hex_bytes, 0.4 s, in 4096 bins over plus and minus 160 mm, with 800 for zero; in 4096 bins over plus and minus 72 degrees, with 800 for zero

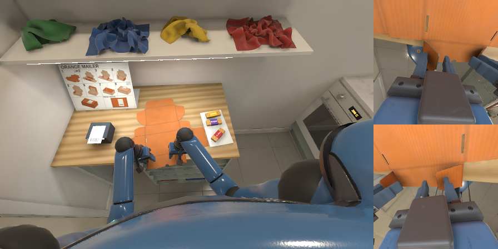R -66 807 297, -26 96 -5, 95 27 17, 41. L -204 806 272, 26 97 5, 95 -26 17, 41. Base. Camera 854, 0 85 53, 100 0 0

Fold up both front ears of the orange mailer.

7FB7A69178398047FF92080B85690B7C07F980791F800800800
